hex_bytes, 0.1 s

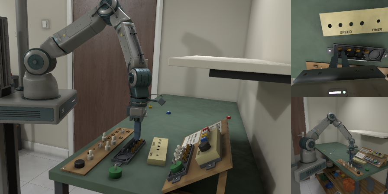R -13 327 837, 0 100 0, -13 0 -99, 11. Base. Camera 1164, 1 20 98, 100 -6 0

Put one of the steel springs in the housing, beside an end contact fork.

7FF801829800800800ED9800800800
